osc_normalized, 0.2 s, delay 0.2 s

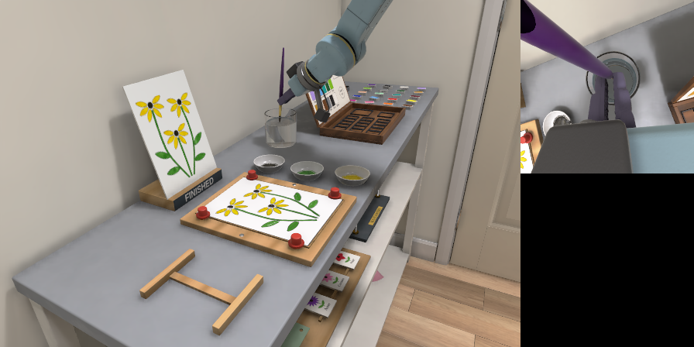R 722 -129 116, 76 -14 -63, -17 -99 1, 7. Camera 304 664 355, 48 -76 -44, -86 -51 -5

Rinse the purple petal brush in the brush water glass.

[-0.029, 0.036, -0.032, 0.000, 0.000, 0.000, 1.00]
